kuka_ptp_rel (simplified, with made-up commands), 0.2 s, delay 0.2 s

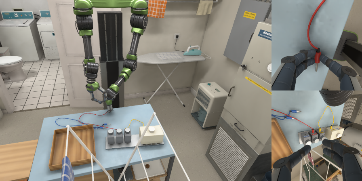R joints -3 9 115 -14 -108 -85, 557 -160 1141, 32 46 -83, -4 88 48, 27, tips 0 -22 145, 12 21 147, -12 21 146. L joints -41 17 60 30 -104 49, 368 -99 880, 0 0 -100, -99 -14 0, 7, tips 0 14 144, 12 -10 146, -12 -10 146. Torso joints 823. Base. Camera 1575 -203 1889, -80 23 -55, 25 97 4

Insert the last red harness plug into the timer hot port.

R: PTP_REL {A1 0.02, A2 0.03, A3 -0.07, A4 0.01, A5 0.03, A6 -0.01}
R: GRIP(26.4)
L: PTP_REL {A1 0.05, A2 -0.42, A3 2.58, A4 0.36, A5 -1.90, A6 1.13}
L: GRIP(0.0)
L: SET_middle({middle_x 0.0, middle_y 1.2, middle_z -0.4})
